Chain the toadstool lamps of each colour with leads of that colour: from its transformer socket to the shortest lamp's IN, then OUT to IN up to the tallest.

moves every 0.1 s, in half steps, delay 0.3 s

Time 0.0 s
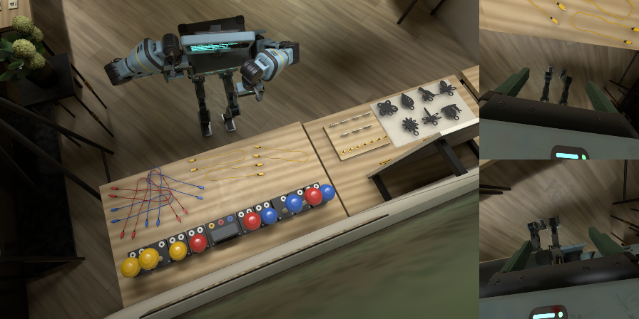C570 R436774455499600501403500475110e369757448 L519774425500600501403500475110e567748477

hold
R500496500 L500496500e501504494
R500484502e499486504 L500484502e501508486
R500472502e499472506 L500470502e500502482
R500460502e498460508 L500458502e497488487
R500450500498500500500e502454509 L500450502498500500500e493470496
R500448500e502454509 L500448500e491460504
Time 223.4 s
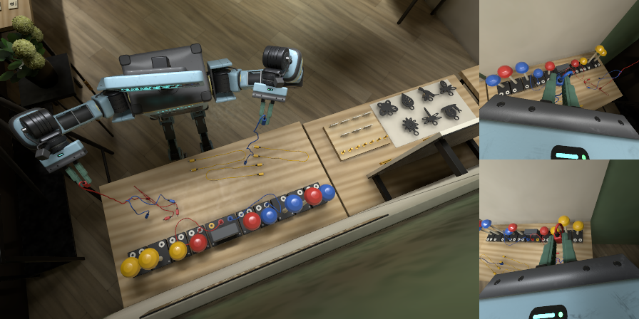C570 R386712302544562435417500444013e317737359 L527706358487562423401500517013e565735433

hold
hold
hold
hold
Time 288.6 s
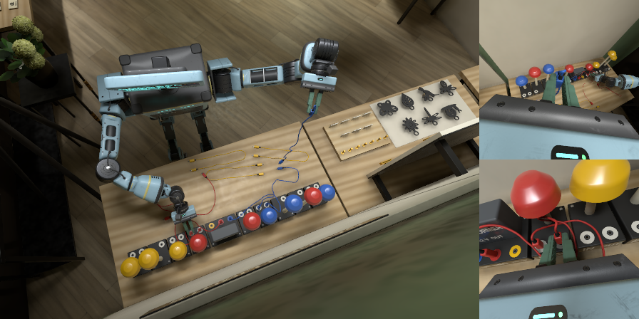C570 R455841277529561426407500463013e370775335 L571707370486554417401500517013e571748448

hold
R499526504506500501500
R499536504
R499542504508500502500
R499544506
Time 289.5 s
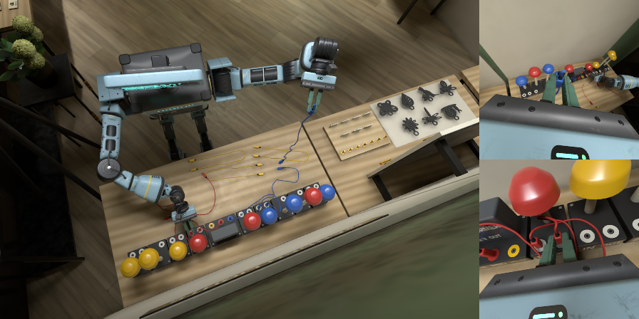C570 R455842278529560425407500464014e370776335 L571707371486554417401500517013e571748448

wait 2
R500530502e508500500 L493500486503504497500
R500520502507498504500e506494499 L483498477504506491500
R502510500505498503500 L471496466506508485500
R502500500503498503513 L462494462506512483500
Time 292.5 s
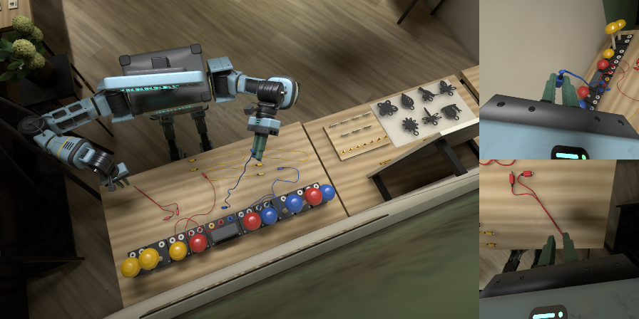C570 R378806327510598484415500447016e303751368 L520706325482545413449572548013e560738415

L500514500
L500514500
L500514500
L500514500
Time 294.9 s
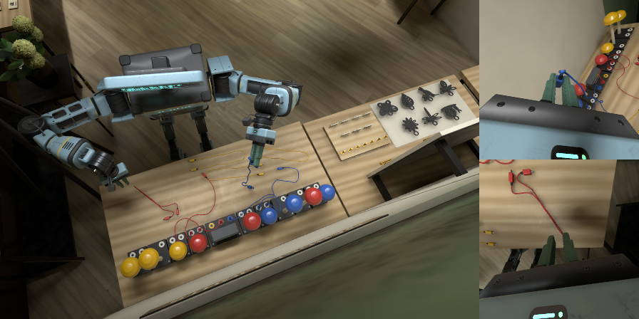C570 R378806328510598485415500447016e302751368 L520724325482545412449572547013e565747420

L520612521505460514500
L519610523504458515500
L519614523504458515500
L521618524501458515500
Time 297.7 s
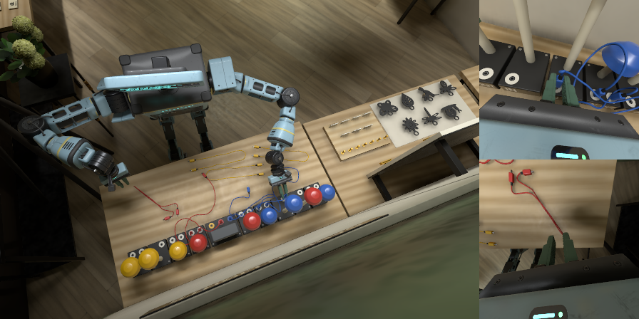C570 R378806328510598485415500447016e302751368 L571836322530555422407500464013e571783437

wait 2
L499504498496500499500
L497510495492500498500
L499512496
L500512498
L502512500e499498494
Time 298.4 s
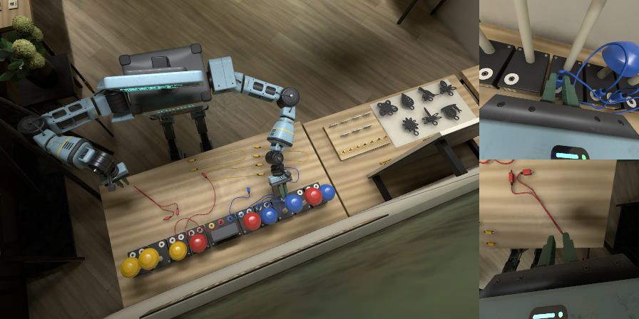C570 R378806328510598485415500447016e302751368 L571837322531553421407500464013e571783437

L501512502
L500514502
L497520503504498501500
L497518503
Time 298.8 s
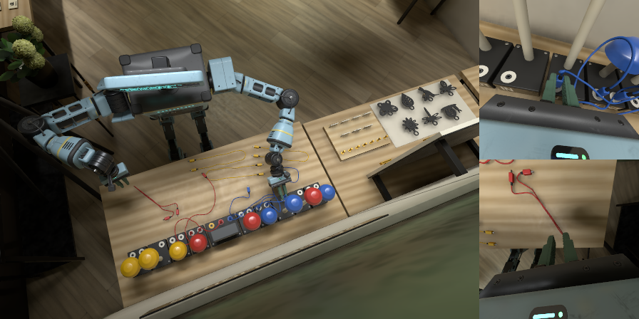C570 R378806328510598485415500447016e302751368 L571839322531551420407500464013e570784437

hold
R500500498 L497516503
hold
hold
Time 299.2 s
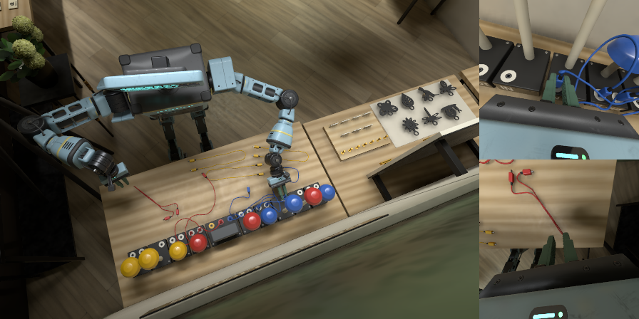C570 R378806328510598485415500447016e302751368 L571840322532551420407500463013e570785436

L497526503
L497536503
L497542503507502504500
L497540503
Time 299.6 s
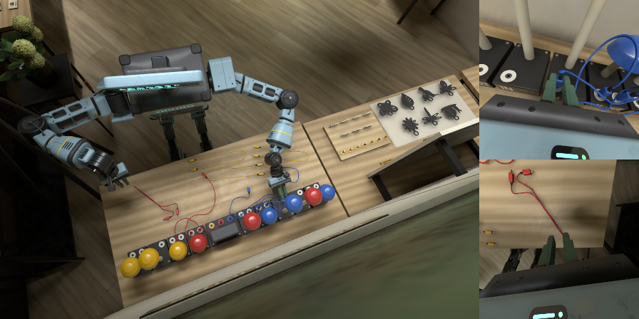C570 R378806328510598485415500447016e302751368 L571840322532551420407500463013e570785436

L497540503
hold
hold
L497530503508500502500
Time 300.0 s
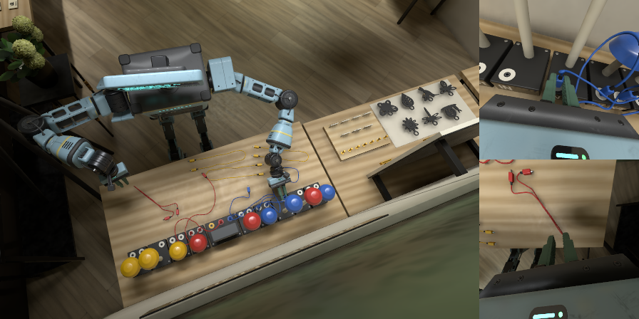C570 R378806328510598485415500447016e302751368 L571842321532551420407500463013e570786436

L498520501506500501500
L498508501
L498500500502500500513
L498496500
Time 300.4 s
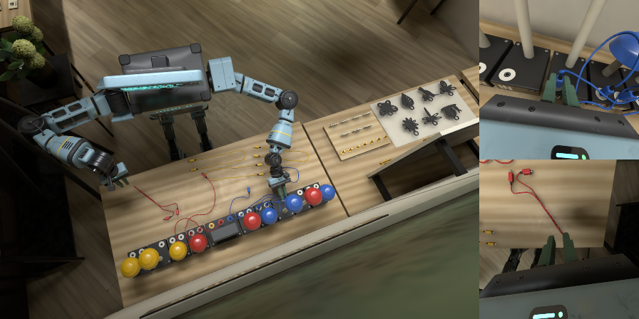C570 R378806328510598485415500447016e302751368 L571842321532551420407500463013e570786436

hold
L500498500
hold
L499498504
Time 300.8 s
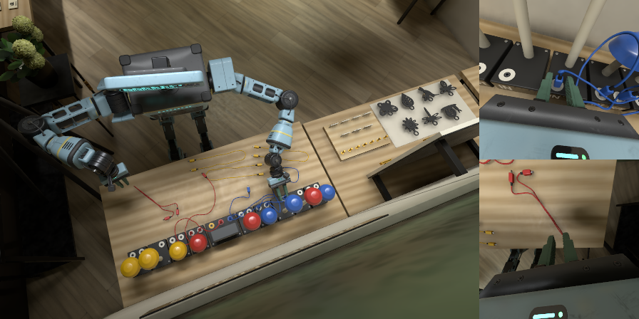C570 R378806327510598485415500447016e302751368 L571841321532551420407500463026e570786436

L496494509
L494490517
L492486525
L489482530
L488482532501500502510
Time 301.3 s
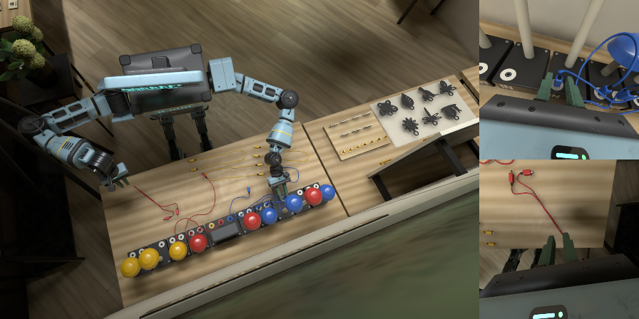C570 R378805327510598485415500447016e302751369 L570841322532551420407500463026e570785437

L492484533507494504500
L494484534517486508500
L496486534526478512500
L499490537533472518500
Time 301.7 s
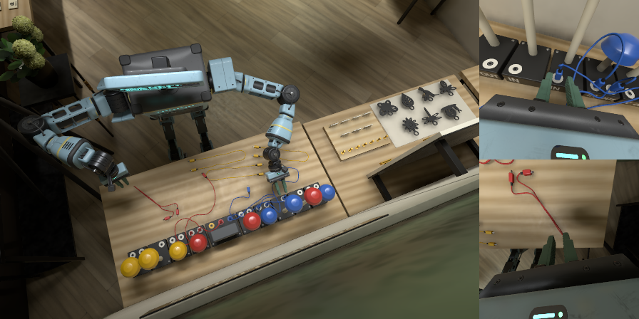C570 R378806327510598485415500447016e302751369 L568837329532552421407500463033e572782442

L501494537536468523500
L503494538535468525500e500482475
L505498538533468526500
L509498539530468528500
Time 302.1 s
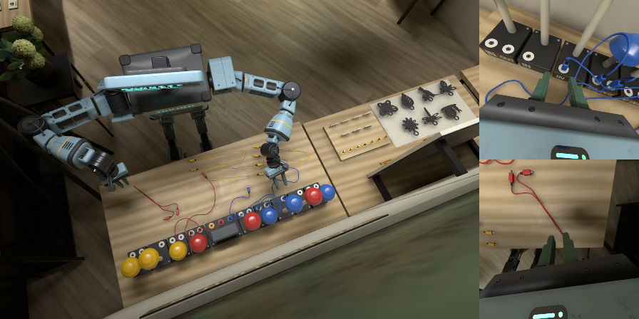C570 R378806327510598485415500447016e302751369 L567834337537568437414500449036e572779443

L511500540530468530500
L511498538527468531500
L512500536527468533500
L514502536525468535500
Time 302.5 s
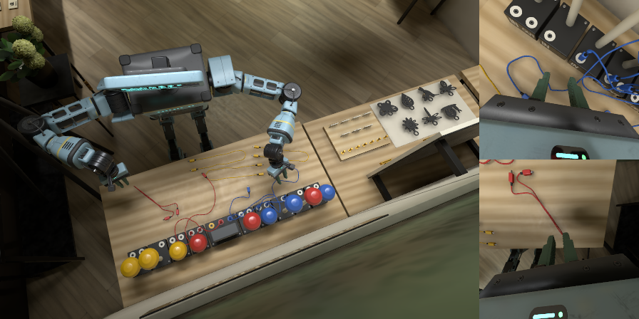C570 R378806327510598485415500447016e302751368 L569833345534588466429499429036e572776438

L516502537520468536500
L516500535518470537500
L518502535517470539500
L521504534515468539500
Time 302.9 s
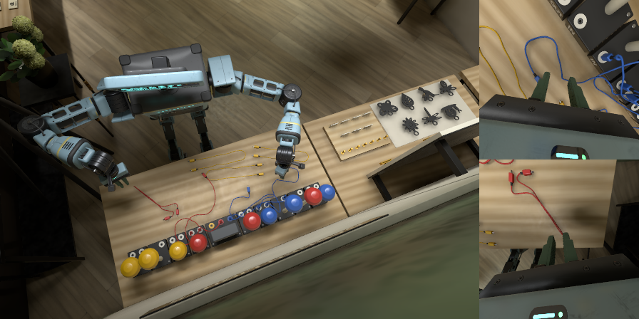C570 R378806327510598485415500447016e302751369 L571832354515598491449500414036e572775436

L524504530511468538500
L524504530509470539500
L526504529507470541500
L526508527504470542500
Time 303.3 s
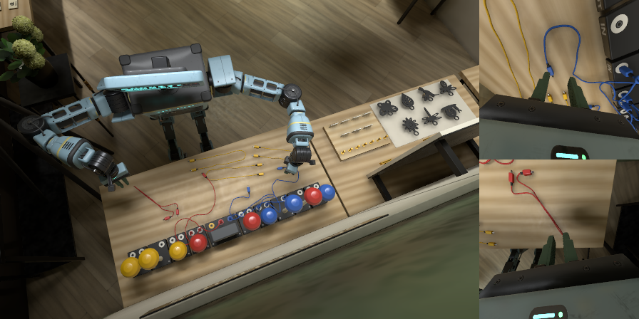C570 R378806327510598485415500447016e302751369 L575832361487599504471500404036e572776436

L523514524502468542500
L518520521501470539500
L507528512497472536500
L495532505496474534500
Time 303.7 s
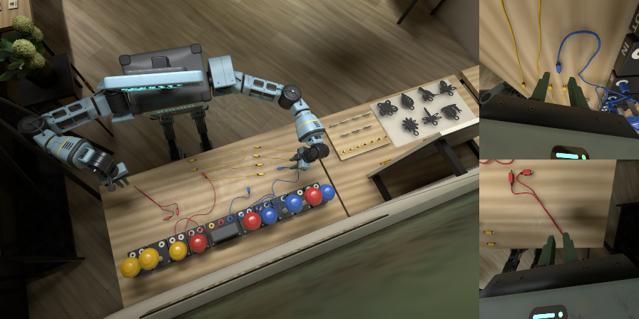C570 R378806327510598485415500447016e302751369 L581833367455590502495499400036e571778435

L490530500496480526500
L490522498497488514500
L490514498499494506500
L492510500
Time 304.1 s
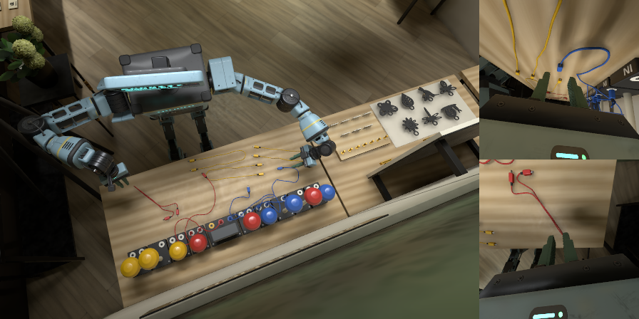C570 R378806327510598485415500447016e302751369 L583839370433573488517500401036e570783434

hold
L500502500
hold
hold
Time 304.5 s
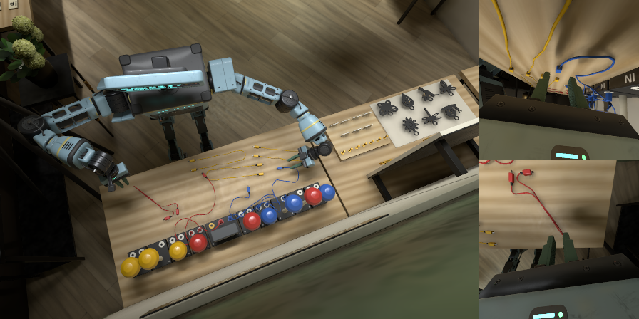C570 R378806327510598485415500447016e302751369 L581843370429568483523500403036e570786435

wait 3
L479506495500502500492e504492507
L457512490500504500500
L455514489
R500500500 L463518491500502500500
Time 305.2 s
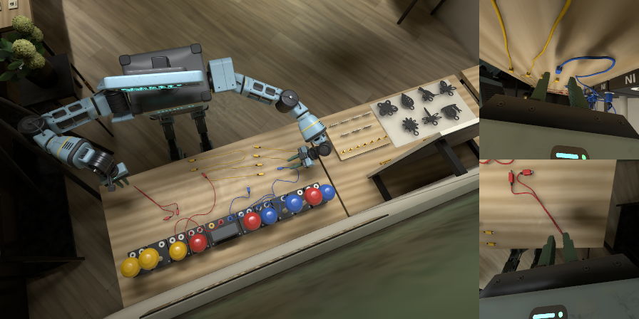C570 R378806327510598485415500447016e302751368 L580843370429568483523500403035e570786435

L473524493
L479528495
L484522496
L490516498
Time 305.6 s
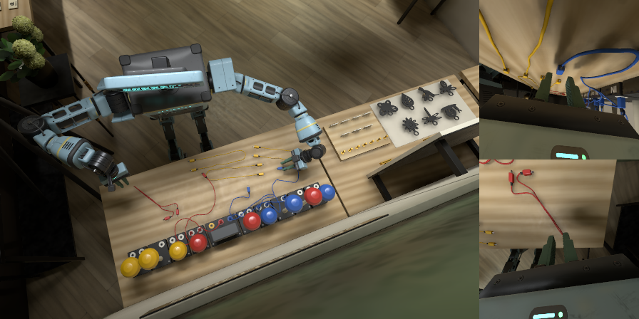C570 R378806327510598485415500447016e302751368 L571847368429568485520500402028e570785438

L496512499
L500508500
hold
hold
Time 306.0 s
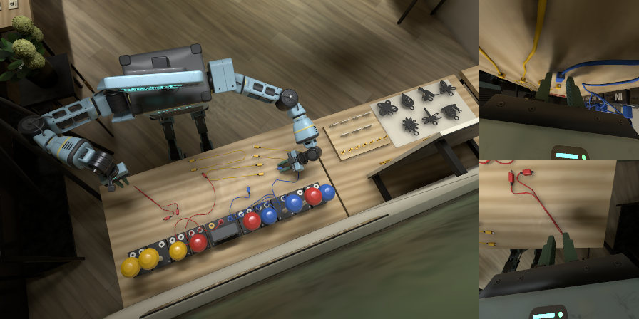C570 R378806327510598485415500447016e302751368 L568851367428568485520500402028e570787438

L502502499
L504500499500500500472
hold
hold
hold
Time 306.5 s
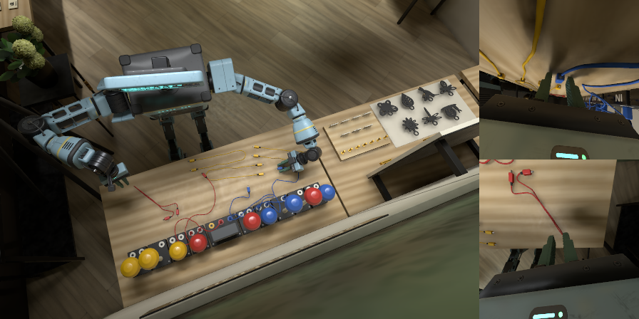C570 R378806327510598485415500447016e302751368 L568852367428568485520500402028e570788437

L500498500
L500492500
L500482500501502496500
L502468500501510488500
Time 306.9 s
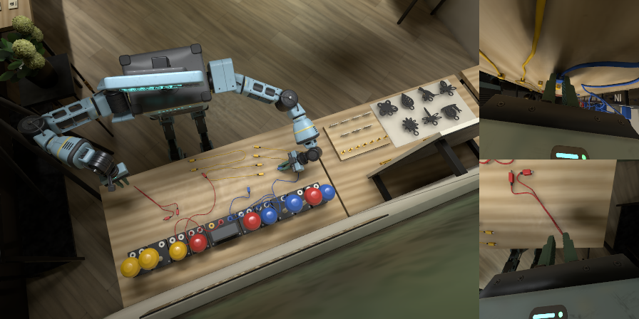C570 R378806327510598485415500447016e302751368 L568852367428568485520500402013e570788437

L504456501503520478500
L508450502503526470500
L514448501503532464500
L525454500501534461500
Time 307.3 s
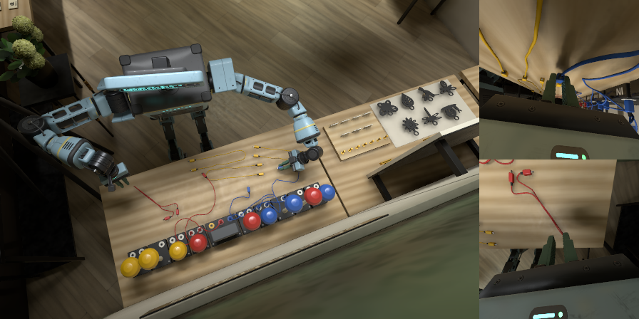C570 R378806327510598485415500447016e302751368 L569846367432573489515499401013e571785438

L535460498499534461500
L544468498495534462500
L550474498492536463500
L554480497490536463500
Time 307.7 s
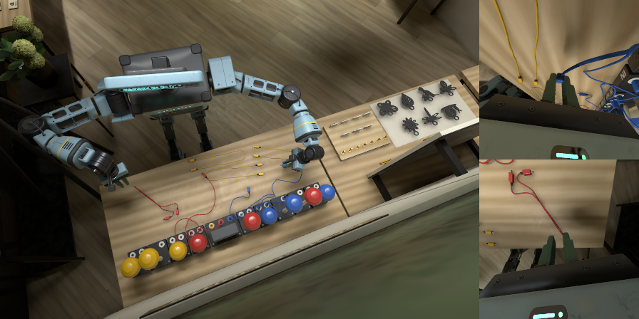C570 R378806327510598485415500447016e302751368 L573836367454589504490500400013e571779437

L555484495487534462500
L555488493484534463500e505480522
L554490488482534465500e505484524
L555494484479534466500
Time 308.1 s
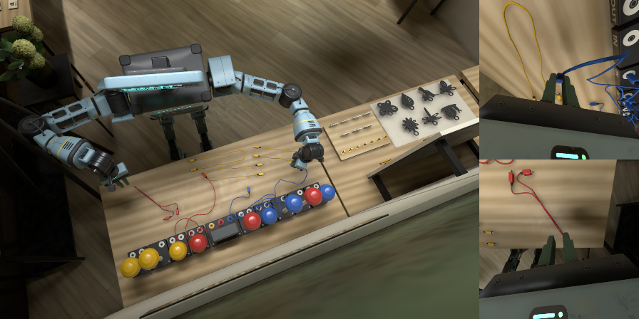C570 R378806327510598485415500447016e302751368 L584831366483598507464500407013e572776437

L554498482479534468500
L553500478476534470500
L550502473472536471500
L545504468470534472500
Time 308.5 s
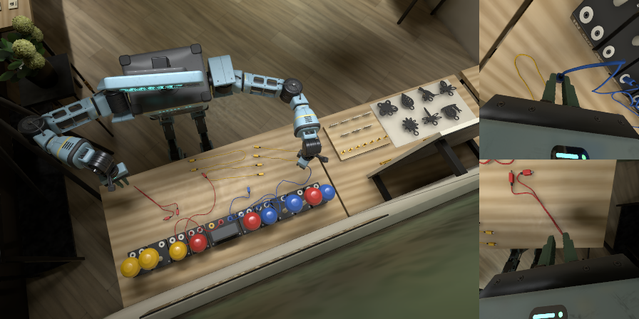C570 R378806327510598485415500447016e302751368 L597829363509599493441500420013e573773442

L541510465469534474500
L535514459469534476500
L531518456468534480500
L526520453471530485500
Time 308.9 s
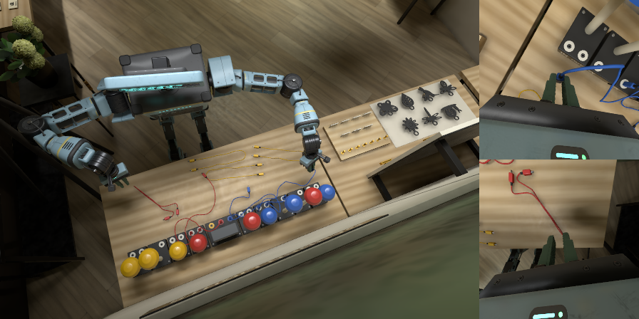C570 R378806327510598485415500447016e302751368 L607830357525591468421500438013e573773448

L521520454474524488500
L516518461483514492500
L513516470493506496500
L508510477
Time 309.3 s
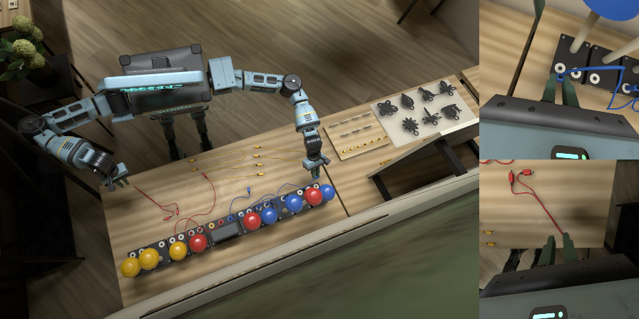C570 R378806328510598485415500447016e302751368 L613834347526577442409500459013e573775450

L505506487
L501504494
L500502498
L500500498
